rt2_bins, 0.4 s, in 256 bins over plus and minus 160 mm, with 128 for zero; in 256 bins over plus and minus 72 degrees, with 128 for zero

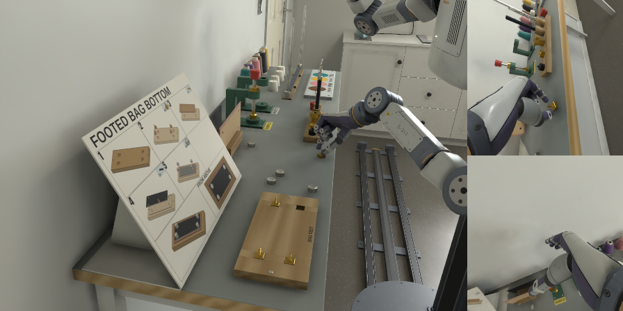R 544 -362 459, 49 66 -57, 75 -65 -11, 96, tips 15 -12 123, 21 106 124, 4 106 125, -13 107 122, -28 104 102. L 383 -54 28, 51 10 -86, -33 94 -9, 8, tips 15 -30 124, 15 -63 125, 6 -43 74, -10 -40 66, -22 -39 60. Base. Camera 576 1036 515, 5 -90 -43, -100 -6 2

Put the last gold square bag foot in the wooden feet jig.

0 128 128 128 128 128 128 0 128 128 128 128 128 128 128 128 128 128 128 128 128 128 128 128 128 127 128 128 128 236 128 125 128 128 129 128 128 128 128 128 128 128 128 128 128 128 128 128
